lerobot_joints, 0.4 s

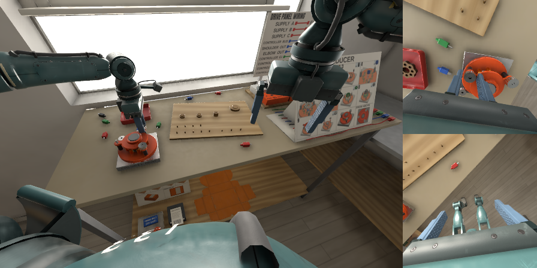R joints 116 30 -92 101 -66 96 -107, 408 -86 219, 0 0 -100, 0 -100 0, 110. L joints 118 62 -123 102 101 -81 154, 450 340 81, 0 0 -100, -88 -47 0, 32. Torso joints 392. Base. Camera 109 22 425, 71 19 -68, 26 -97 0
{"right_j1.pos": 115.5, "right_j2.pos": 29.6, "right_j3.pos": -91.7, "right_j4.pos": 101.4, "right_j5.pos": -66.0, "right_j6.pos": 96.2, "right_j7.pos": -107.1, "right_grip.pos": 100, "left_j1.pos": 118.4, "left_j2.pos": 61.8, "left_j3.pos": -122.5, "left_j4.pos": 101.8, "left_j5.pos": 101.4, "left_j6.pos": -80.8, "left_j7.pos": 153.5, "left_grip.pos": 29, "t1.pos": 391.7, "forward.pos": 0.0, "left.pos": 0.0, "turn_left.pos": 0.0}

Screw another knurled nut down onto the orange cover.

{"right_j1.pos": 115.5, "right_j2.pos": 29.6, "right_j3.pos": -91.7, "right_j4.pos": 101.4, "right_j5.pos": -66.0, "right_j6.pos": 96.2, "right_j7.pos": -107.1, "right_grip.pos": 100, "left_j1.pos": 118.4, "left_j2.pos": 61.9, "left_j3.pos": -122.4, "left_j4.pos": 101.7, "left_j5.pos": 101.5, "left_j6.pos": -80.9, "left_j7.pos": 165.4, "left_grip.pos": 17, "t1.pos": 391.7, "forward.pos": 0.0, "left.pos": -0.1, "turn_left.pos": 0.0}
